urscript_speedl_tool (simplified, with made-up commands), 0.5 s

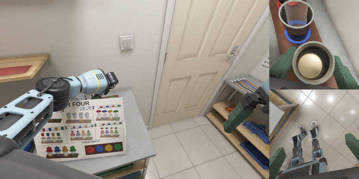R 255 208 104, 0 100 0, 92 0 -39, 110. L -273 526 566, -65 74 16, 24 0 97, 66. Base. Head 15 40. Camera 622, 0 64 77, 100 0 0

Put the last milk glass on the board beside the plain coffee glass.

right: speedl(in_tool([0.000, 0.000, 0.000, 0.00, 0.00, 0.00]), a=5)
right: rq_move(0)
left: speedl(in_tool([-0.008, -0.001, 0.011, 0.00, 0.00, 0.00]), a=5)
left: rq_move(65)
set_base([0.000, 0.000, 0.000])
set_head([0.00, 0.00])
